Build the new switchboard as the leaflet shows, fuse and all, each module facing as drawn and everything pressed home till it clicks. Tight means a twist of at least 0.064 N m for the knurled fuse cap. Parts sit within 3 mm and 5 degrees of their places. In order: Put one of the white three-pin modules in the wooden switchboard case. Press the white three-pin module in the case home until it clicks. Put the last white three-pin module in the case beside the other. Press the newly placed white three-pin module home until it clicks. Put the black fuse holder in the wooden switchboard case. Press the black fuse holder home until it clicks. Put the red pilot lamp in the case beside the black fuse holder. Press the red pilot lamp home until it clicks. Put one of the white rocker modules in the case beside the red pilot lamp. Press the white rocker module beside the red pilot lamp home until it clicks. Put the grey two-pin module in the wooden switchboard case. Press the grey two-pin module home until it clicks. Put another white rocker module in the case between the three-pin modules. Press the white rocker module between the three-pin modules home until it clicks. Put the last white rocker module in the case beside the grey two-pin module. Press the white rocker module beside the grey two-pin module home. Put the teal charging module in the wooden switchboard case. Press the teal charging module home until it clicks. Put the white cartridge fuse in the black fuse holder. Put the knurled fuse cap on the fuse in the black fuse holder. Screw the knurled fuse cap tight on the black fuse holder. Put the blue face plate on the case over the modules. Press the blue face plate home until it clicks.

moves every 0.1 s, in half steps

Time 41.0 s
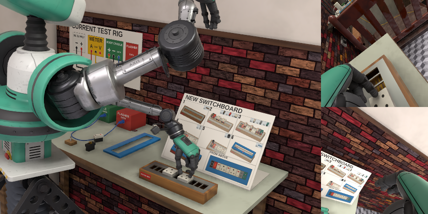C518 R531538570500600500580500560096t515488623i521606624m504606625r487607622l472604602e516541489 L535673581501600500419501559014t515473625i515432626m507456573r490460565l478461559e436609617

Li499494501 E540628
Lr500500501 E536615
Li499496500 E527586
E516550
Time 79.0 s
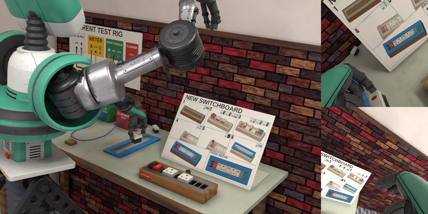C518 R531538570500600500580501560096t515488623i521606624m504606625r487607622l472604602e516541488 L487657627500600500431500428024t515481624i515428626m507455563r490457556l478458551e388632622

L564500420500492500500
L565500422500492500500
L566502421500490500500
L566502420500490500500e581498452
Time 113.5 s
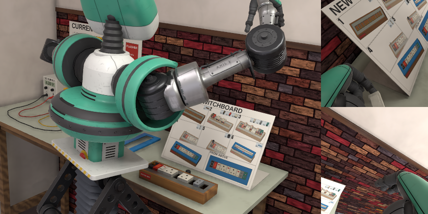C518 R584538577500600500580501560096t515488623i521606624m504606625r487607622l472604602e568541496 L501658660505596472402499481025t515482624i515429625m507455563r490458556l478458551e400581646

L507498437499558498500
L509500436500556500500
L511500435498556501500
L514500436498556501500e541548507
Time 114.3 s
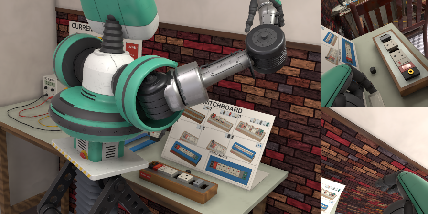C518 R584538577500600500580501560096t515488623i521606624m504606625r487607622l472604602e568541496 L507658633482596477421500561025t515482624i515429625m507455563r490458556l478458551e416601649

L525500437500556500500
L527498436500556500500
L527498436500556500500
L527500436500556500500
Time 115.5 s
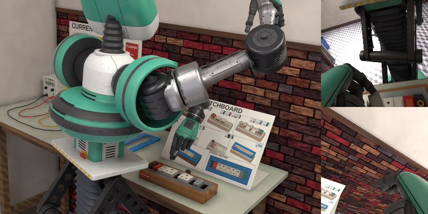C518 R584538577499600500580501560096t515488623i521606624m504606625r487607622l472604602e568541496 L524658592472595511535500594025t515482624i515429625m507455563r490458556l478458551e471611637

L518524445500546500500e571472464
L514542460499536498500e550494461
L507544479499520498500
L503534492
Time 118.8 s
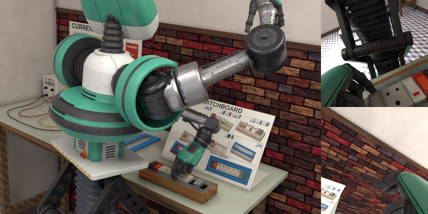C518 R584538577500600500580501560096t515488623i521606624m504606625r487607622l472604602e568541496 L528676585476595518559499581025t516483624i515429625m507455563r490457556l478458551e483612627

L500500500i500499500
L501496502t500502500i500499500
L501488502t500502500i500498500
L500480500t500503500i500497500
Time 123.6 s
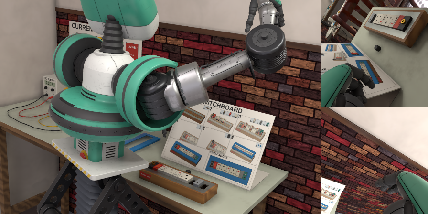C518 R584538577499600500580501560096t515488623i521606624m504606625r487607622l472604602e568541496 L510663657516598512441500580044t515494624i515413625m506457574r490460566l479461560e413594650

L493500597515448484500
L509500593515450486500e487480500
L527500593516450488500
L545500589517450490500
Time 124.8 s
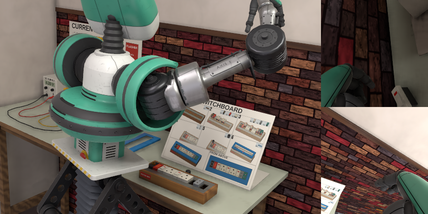C518 R584538577499600500580501560096t515488623i521606624m504606625r487607622l472604602e568541496 L533671705502585552400499506044t515494624i515413625m506457574r490460566l479461560e434604651

L503516496
hold
hold
hold
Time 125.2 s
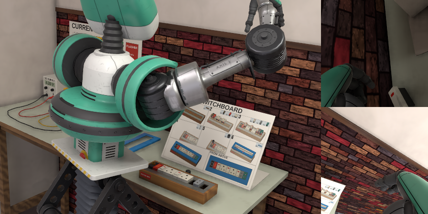C518 R584538577500600500580501560096t515488623i521606624m504606625r487607622l472604602e568541496 L533672705503585552400500506044t515494624i515413625m506457574r490460566l479461560e434605650

L500504491
L499506485
L499504489499502498500
hold
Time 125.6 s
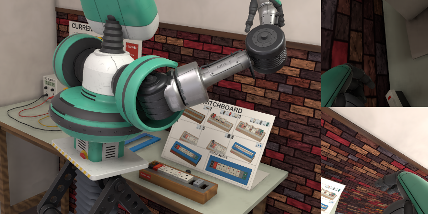C518 R584538577499600500580501560096t515488623i521606624m504606625r487607622l472604602e568541496 L534673703504585552400500507044t515494624i515413625m506457574r490460566l479461560e434606650

L500500500500500500500
hold
hold
L501516497t500497500i500503500
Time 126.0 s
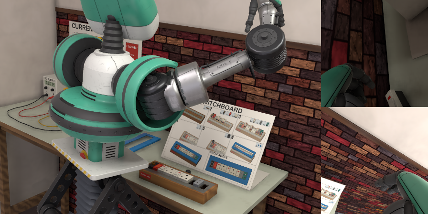C518 R584538577499600500580501560096t515488623i521606624m504606625r487607622l472604602e568541496 L534674703504585552400500506044t515494624i515413625m506457574r490460566l479461560e434606650

L502532495500502500500t500495500i500505500
L500536496
L498532501t500496500i500505500
L500524500t500496500i500505500
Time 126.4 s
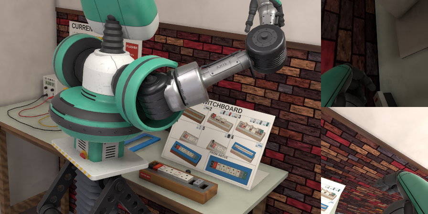C518 R584538577499600500580501560096t515488623i521606624m504606625r487607622l472604602e568541496 L534681702504585552400500507035t515488624i515419625m506457574r490460566l479461560e436608649

L500514500i500505500
L500506500t500497500i500505500
Lt500496500i500505500
Lt500496500i500505500
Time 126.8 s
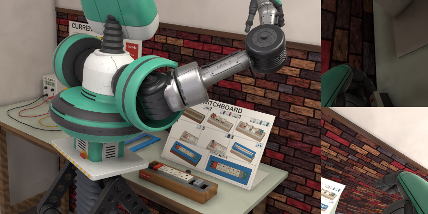C518 R584538577499600500580501560096t515488623i521606624m504606625r487607622l472604602e568541496 L534682702504585552400500507028t515484624i515425625m506457574r490460566l479461560e437609648

Lt500496500i500505500
Lt500501500i500502500
Lt500494499i501507499m500500499l500500499
Lt501486498i502513497m500500497r500500497l500500497
Lt501480496i502518495
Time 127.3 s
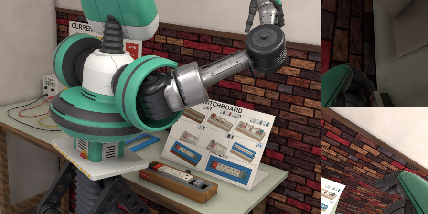C518 R584538577499600500580501560096t515488623i521606624m504606625r487607622l472604602e568541496 L534682702504585552400500507025t515483624i516428625m506457573r490460565l479461559e437609648

L500494500m500500497r500500497l501500497
L500470500t502480496i502518495m500500497r500500497l501499497
L500440500m500500497r500500497
L497412499m500500497r500500497l500500498
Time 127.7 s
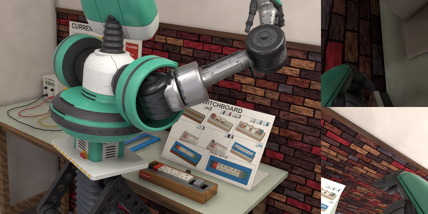C518 R584538577499600500580501560096t515488623i521606624m504606625r487607622l472604602e568541496 L534674702504585552400500507024t515482624i516429625m506457569r491460560l479460555e434607649

L498398496t501480496i502518496m500500497r500500497l500500498
L499392498
L500390500m500500497r499499498l500499498e485456514
L500390500e486456513
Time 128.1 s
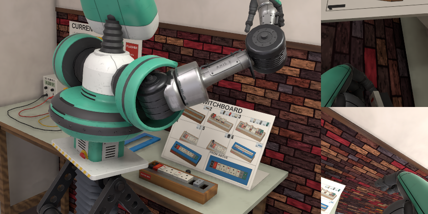C518 R584538577499600500580501560096t515488623i521606624m504606625r487607622l472604602e568541496 L534654702504585553400500507024t515482624i515428625m507457566r490460558l479460553e429599652

L499390498
L500392496t502481496i502519495m500499498r500499499l500499499
L503390492498496501500
L506392484498492501500
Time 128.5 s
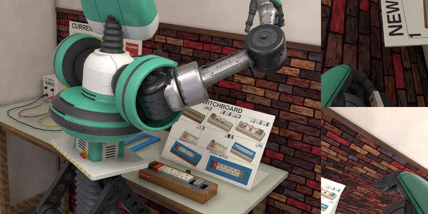C518 R584538577499600500580501560096t515488623i521606624m504606625r487607622l472604602e568541496 L534627701503585552400500505024t515482624i515428625m507456563r490459556l478458551e428591654

L508394474500490500500m500499500r500498499
L511400464501484502500
L514406451501478502500
L522418434500472500500
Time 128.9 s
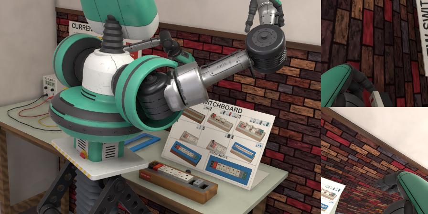C518 R584538577500600500580501560096t515488623i521606624m504606625r487607622l472604602e568541496 L537606692496585552400500492025t516482624i515428625m506455563r490457556l478458551e433587656

L526432421500466500500e561480502
L530450410498460501500
L532464405500458500500
L534478399501456502500
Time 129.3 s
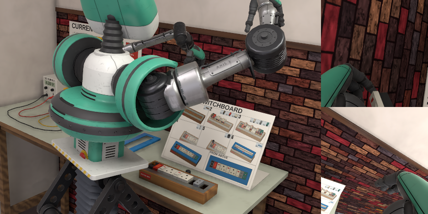C518 R584538577500600500580501560096t515488623i521606624m504606625r487607622l472604602e568541496 L542597676484585549405501468025t516482624i515428625m506455563r490457556l478458551e448584655

L535488397501454502500
L534498395499454503500
L534502395498454501500e604480454
L536502394498456501500e589424455
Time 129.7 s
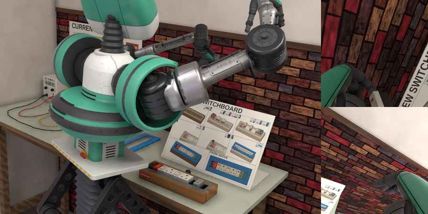C518 R584538577499600500580501560096t515488623i521606624m504606625r487607622l472604602e568541496 L550595651467586539424500435025t516482624i515428625m506455563r490457556l478458551e470582649

L534502395499456503500e572376452
Re501504502 L525500399501454502500e566362435
L514500400500454500500e560380418
L483496408499460498500e531398432
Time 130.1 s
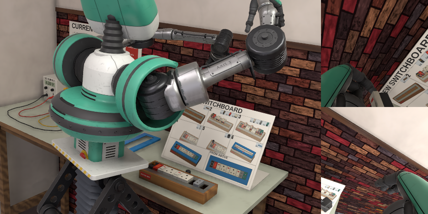C518 R584538577499600500580501560096t515488623i521606624m504606625r487607622l472604602e569541496 L554595629455585527449501414025t516482624i515428625m506455563r490457556l478458551e485555635

L449504422498468501500t500481496e502418454
L440522444498476501500e491444476
L450546464498484501500e493468486
L472562483e499484489
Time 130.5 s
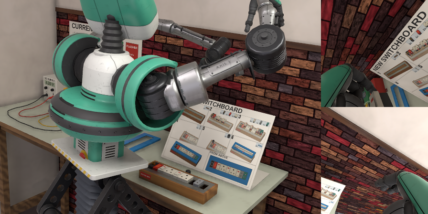C518 R583537577500600500580500560096t515488623i521606624m504606625r487607622l472604602e569541496 L543602618452585520463501407025t515481624i515428625m506455563r490457556l478458551e485542628

L492568493e509508496
L501570497e514526502
L502570499e515532504
L498568501e513532505
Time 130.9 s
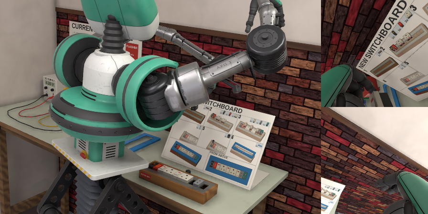C518 R584538577499600500580501560096t515488623i521606624m504606625r487607622l472604602e569541496 L543615617451585519463500407025t515481624i515428625m506455563r490457556l478458551e488546628

L497566499e516532501
L497566499e517532498
L500568500e515534499
L500568500e514542502
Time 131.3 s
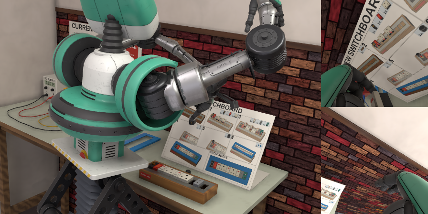C518 R584538577500600500580501560096t515488623i521606624m504606625r487607622l472604602e569541496 L543630617451585519463500407025t515481624i515428625m506455563r490457556l478458551e491553628

L500566500e512544503
L500568500499498498500
L500568500
L500566500500500500500
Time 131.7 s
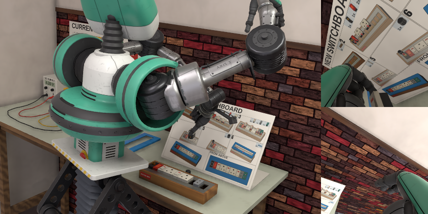C518 R584538577499600500580501560096t515488623i521606624m504606625r487607622l472604602e569541496 L543646617451585519464500407025t515481624i515428625m506455563r490457556l478458551e494562628

L497566499
L499556498
L500542500
L500522500
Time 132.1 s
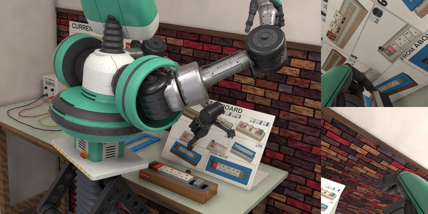C518 R584538577499600500580501560096t515488623i521606624m504606625r487607622l472604602e569541496 L543657617451585519464500407025t515481624i515428625m506455563r490457556l478458551e496570626

hold
hold
hold
hold
L500500500 B497500498
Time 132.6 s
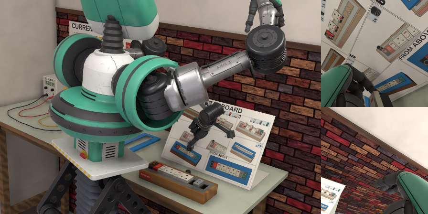C518 R584538577499600500580501560096t515488623i521606624m504606625r487607622l472604602e569541496 L543657617451585519463500407025t515481624i515428625m506455563r490457556l478458551e497571626

B487499490
L497498499 B473497478
B460496468
B449496460
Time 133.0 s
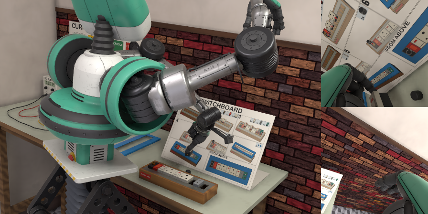C518 R578538561499600499584501554096t515488623i521606624m504606625r487607622l472604602e558541483 L540658603452585522457499410025t515481624i515428625m506455563r490457556l478458551e494571617

B442496454
B441496452
B445496455
B452496461
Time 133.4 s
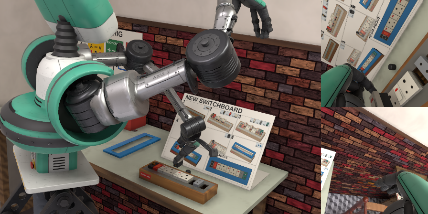C518 R559537528500600500591500542096t515488623i521606624m504606625r487607622l472604602e531541455 L528657576457585529445500417025t515481624i515428625m506455563r490457556l478458551e486571597

B463497470
B477498481
B490499492
hold
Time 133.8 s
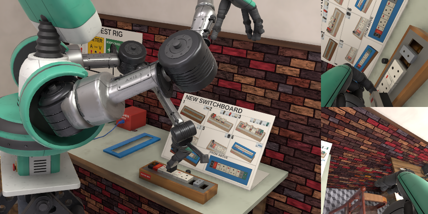C518 R552537518500600500593500537096t515488623i521606624m504606625r487607622l472604602e518541444 L523657567458585531441500419025t515481624i515428625m506455563r490457556l478458551e481571589

Lt502481496
hold
hold
hold
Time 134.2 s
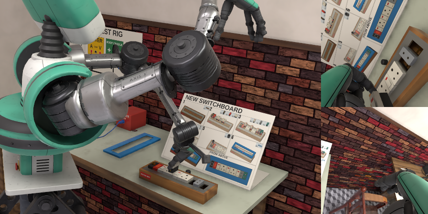C518 R553538519499600500593501537096t515488623i521606624m504606625r487607622l472604602e518541444 L524657568458585531441500419025t515482624i515428625m506455563r490457556l478458551e481571589

hold
hold
hold
hold
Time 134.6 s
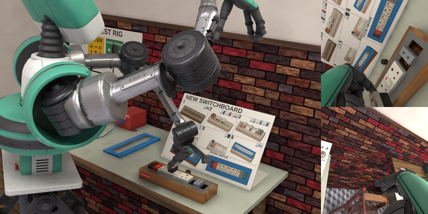C518 R553538519499600500593501537096t515488623i521606624m504606625r487607622l472604602e518541444 L524658568458585531441500419025t515482624i515428625m506455563r490457556l478458551e481571589

L522498507
L545498516
L565500524
L573506527e506534482
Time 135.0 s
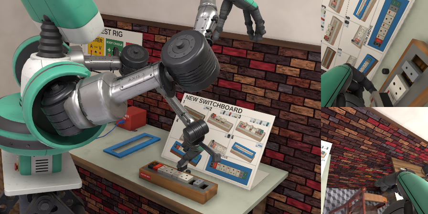C518 R553538519500600500593500537096t515488623i521606624m504606625r487607622l472604602e518541444 L532657571457585531441500419025t515482624i515428625m506455563r490457556l478458551e482573586

L566518525e504544480
L549534521e503546476
L528536511e500544484
L508530504e498534494
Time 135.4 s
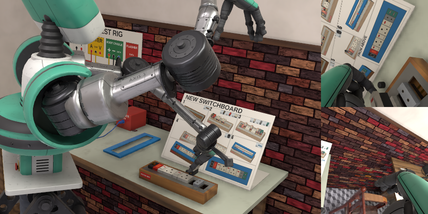C518 R553538519499600500593501537096t515488623i521606624m504606625r487607622l472604602e518541444 L543664576457585530441499419025t515482624i515428625m506455563r490457556l478458551e483583582

L500518500
hold
hold
hold
L500502497500502497500
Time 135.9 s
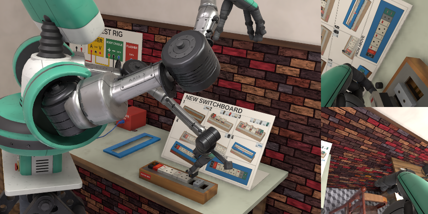C518 R553538519499600500593501537096t515488623i521606624m504606625r487607622l472604602e518541444 L543665576458585531441500419025t515482624i515428625m506455563r490457556l478458551e483585581

L500504494500502494500
L500506494500502494500
L500508497
L500510500e497516500
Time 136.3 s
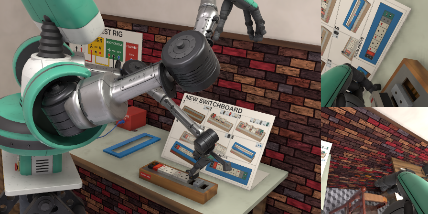C518 R553538519499600500593501537096t515488623i521606624m504606625r487607622l472604602e518541444 L544667575461586532440502420025t515482624i515428625m506455563r490457556l478458551e483585581

L500510500e496520501
L498510501e497516503
L498512501
L500510500502500499500
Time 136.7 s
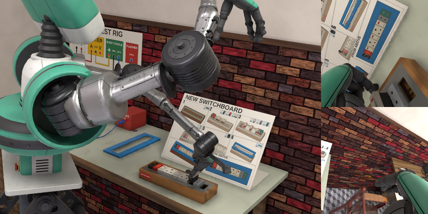C518 R553538519499600500593501537096t515488623i521606624m504606625r487607622l472604602e518541444 L543669575461586532440502420025t515482624i515428625m506455563r490457556l478458551e482589582

L500510500
L500510500e497516497
L500510500e496518498
L500510500e496516498
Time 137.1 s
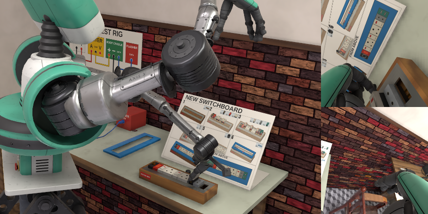C518 R553538519499600500593501537096t515488623i521606624m504606625r487607622l472604602e518541444 L544671575461586532440502420025t515482624i515428625m506455563r490457556l478458551e482592581

L500512500e496516498
L500512500e496516498
L500514500e496518498
L501512502e496516498
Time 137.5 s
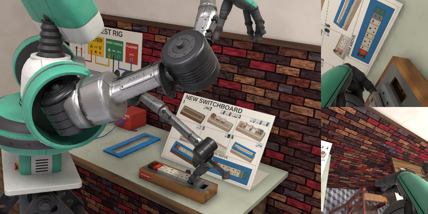C518 R553538519499600500593501537096t515488623i521606624m504606625r487607622l472604602e518541444 L544674575461586532440502420025t515482624i515429625m506455563r490457556l478458551e481595580

L500512500e496516498
L500508500
hold
hold
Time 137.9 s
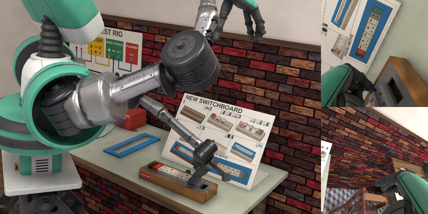C518 R553538519499600500593501537096t515488623i521606624m504606625r487607622l472604602e518541444 L544675575461586532440502420025t514482624i515429625m506455563r490457556l478458551e481597580

hold
Lt502485498i502514497
Lt501495499i501505499
L500500500t500501500i500499500
L500496500t500501500i500499500
L500488500t500502500i500498500
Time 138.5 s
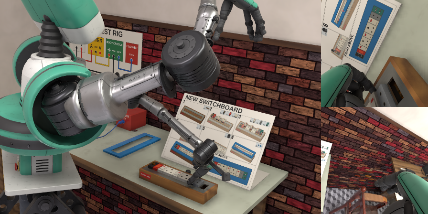C518 R553538519499600500593501537096t515488623i521606624m504606625r487607622l472604602e518541444 L544675575461586532440502420028t514484624i515427625m506455563r490457556l478458551e480597580

L500480500t500502500i500498500
L500478500t500505500i500493500m500501502r500501501l500501501
L498482501t501503500i500494500m500501505r500501502l501502503
L498490501t501501500m500502507r500502506l500502505
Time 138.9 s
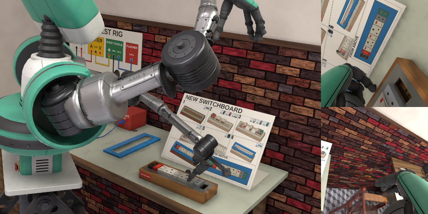C518 R553538519499600500593501537096t515488623i521606624m504606625r487607622l472604602e518541444 L544671575461586532440503420034t514488624i515420625m506456567r490458558l479460553e481595582

Lm500501507r500501504l500501503
Lm500500506l500500502
Lr500500502l501500502
hold
Lr500500502
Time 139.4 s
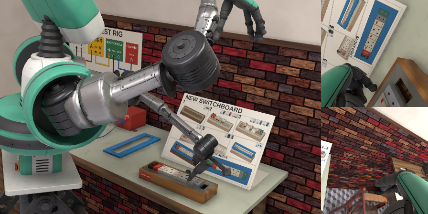C518 R553538519499600500593501537096t515488623i521606624m504606625r487607622l472604602e518541444 L544671575461586532440503420034t515487624i515420625m506456574r490459563l479461557e481595582

Lr500500502l500500502
L499498498
Lr500500502l500500502
Lr500500502
L500500500
hold
Lt500494500i500506500
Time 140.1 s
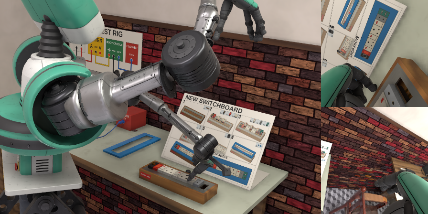C518 R553538519499600500593501537096t515488623i521606624m504606625r487607622l472604602e518541444 L544671575461586532440503420034t515487624i515420625m506456574r490459566l479461560e481595582

L500500500498500501500t500488500i500511500
Lt500488500i500512500
L499502498498500501500t500491500i500505500
L499502498498500501500t500498500i500504500
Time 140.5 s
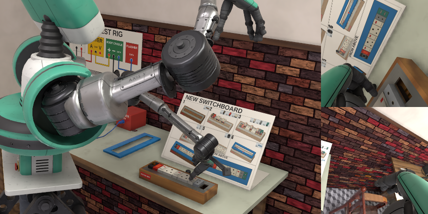C518 R553538519499600500593501537096t515488623i521606624m504606625r487607622l472604602e518541444 L544671575460586531440501420016t515475624i515431625m507456574r490459566l479461560e481595582

L500502500498500501500t500498500
L498502501498500501500t500498499i501506499
L498506501t500499500i500501500
L500510500t501497499i501504499
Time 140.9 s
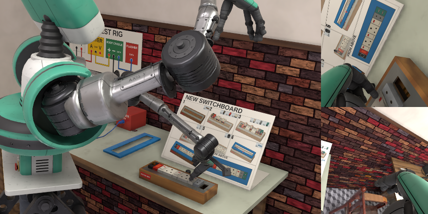C518 R553538519499600500593501537096t515488623i521606624m504606625r487607622l472604602e518541444 L543672575459586530440500420012t515473624i515435625m507456574r490459566l479461560e480595582

L500510500t501491498i501509498m500500498r500500498l500500498
L500512500t500499500i500502500m499500500r500501500l501500500
L498516501t501495499i501505499m500500499r500500499l500500499
L498520501t501491498i501508498m500500497r500500497l500500497
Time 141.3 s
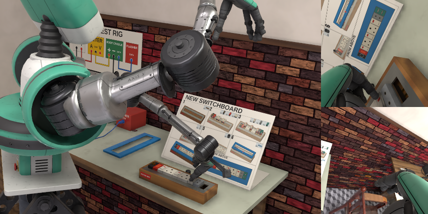C518 R553537519500600500593500537096t515488623i521606624m504606625r487607622l472604602e518541444 L544673575460586531440501420011t514473624i515437625m506457573r490460565l479461559e481596581

L498524501t501492499i501506499l501500497
L501502502498500501500t502493499i501505499m500500497r500500497
L500502500m500500497r500500497l501499498
Lm500500497l500500498
